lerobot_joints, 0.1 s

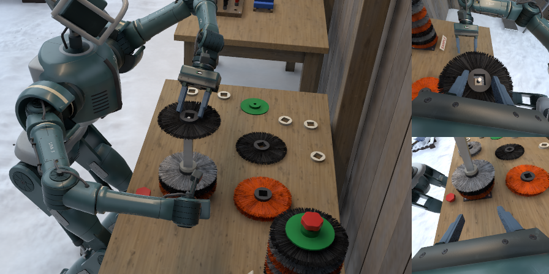R joints 93 54 -95 66 -39 93 -95, 497 -275 895, -23 71 -66, 95 31 0, 74. L joints 124 25 -104 96 -35 46 -32, 425 -81 1060, -1 -75 -66, -100 -1 2, 52. Torso joints 262. Base. Camera 849 -1239 1932, -24 75 -62, 94 33 3
{"right_j1.pos": 92.5, "right_j2.pos": 53.9, "right_j3.pos": -95.2, "right_j4.pos": 66.5, "right_j5.pos": -39.1, "right_j6.pos": 92.6, "right_j7.pos": -95.4, "right_grip.pos": 68, "left_j1.pos": 123.9, "left_j2.pos": 25.3, "left_j3.pos": -103.8, "left_j4.pos": 96.0, "left_j5.pos": -34.8, "left_j6.pos": 45.9, "left_j7.pos": -32.5, "left_grip.pos": 47, "t1.pos": 262.1, "forward.pos": 0.0, "left.pos": 0.0, "turn_left.pos": 0.0}

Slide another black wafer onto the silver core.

{"right_j1.pos": 92.5, "right_j2.pos": 53.9, "right_j3.pos": -95.3, "right_j4.pos": 66.5, "right_j5.pos": -39.1, "right_j6.pos": 92.6, "right_j7.pos": -95.4, "right_grip.pos": 68, "left_j1.pos": 121.9, "left_j2.pos": 25.5, "left_j3.pos": -105.7, "left_j4.pos": 98.6, "left_j5.pos": -36.4, "left_j6.pos": 42.1, "left_j7.pos": -33.1, "left_grip.pos": 38, "t1.pos": 262.8, "forward.pos": -0.1, "left.pos": -0.2, "turn_left.pos": 0.0}
